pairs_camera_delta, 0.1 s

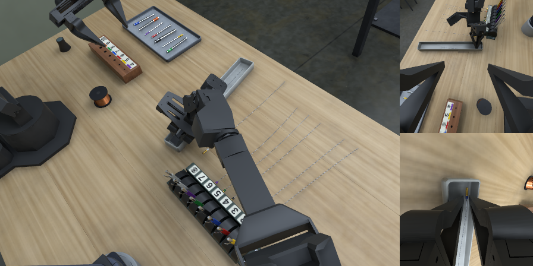R -52 3 766, -33 30 90, -81 -58 -10, 8. L -191 -218 701, 65 71 28, -63 71 -33, 66. Camera 632, -14 -57 -81

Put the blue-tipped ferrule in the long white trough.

R: position x=-1 y=-1 z=-5 rotation rx=-0.4 ry=-0.1 rz=-0.2 grip=+10 | L: position x=+0 y=+0 z=+0
